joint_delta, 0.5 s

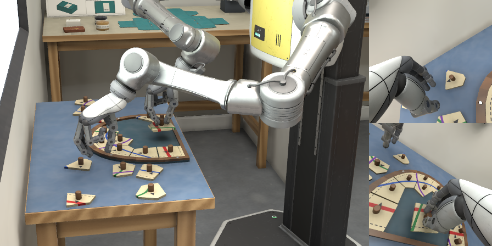R joints 93 16 -85 94 -119 99 -56, 525 90 66, -1 -1 -100, 88 -47 0, 7, tips 17 40 135, 25 64 135, 7 62 136, -11 45 64. L joints 53 45 -49 96 42 -73 48, 753 215 68, -2 1 -100, -99 12 2, 30, tips 15 -28 134, 25 -73 135, 7 -74 135, -11 -43 71. Torso joints 661. Base. Camera 1172 1553 679, -41 -84 -36, -90 44 1

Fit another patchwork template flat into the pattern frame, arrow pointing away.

R488418503387504524543493t499504498i499498499m500497498r500500500 L558515503247710658152501t500500500i500501500m500500500r500500500 B500500500
